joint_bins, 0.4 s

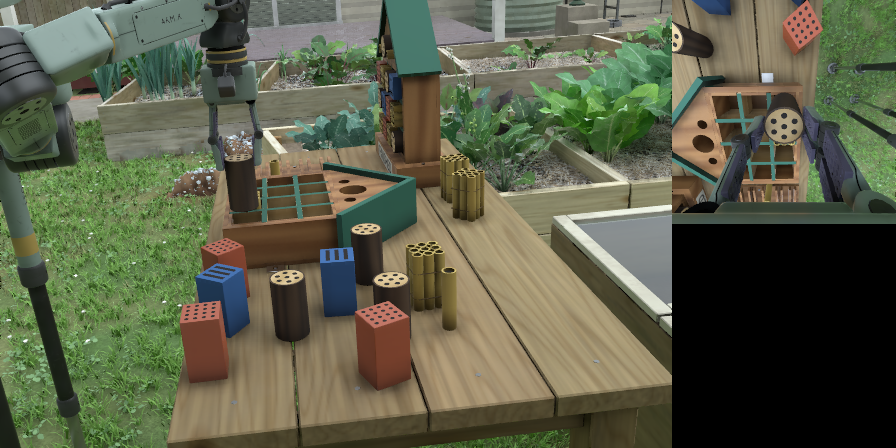R joints 81 111 -66 125 122 -96 -38, 558 -64 192, 0 -1 -100, -100 1 0, 47. Torso joints 618. Base. Camera 638 -1191 505, 6 93 -37, 99 -9 -7

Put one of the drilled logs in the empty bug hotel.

125 126 125 133 124 132 130 81 128 128 128 128
